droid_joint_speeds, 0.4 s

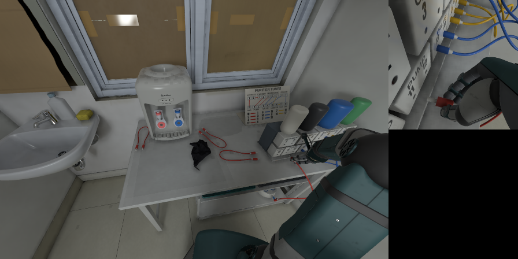R joints 33 24 109 20 54, 550 -270 794, 31 38 -87, 24 -92 -32, 8, tips 14 37 125, 22 60 126, 3 59 126. Torso joints 437. Base. Camera 22 190 1397, 73 15 -66, 20 -98 0

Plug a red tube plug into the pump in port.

[-0.01, 0.01, -0.03, 0.04, 0.03, 1.00, 0.000, 0.000, 0.000, 0.000, 0.000, 0.000, 0.000, 0.000, 0.000, 0.000, 0.000, 0.000, 0.000]
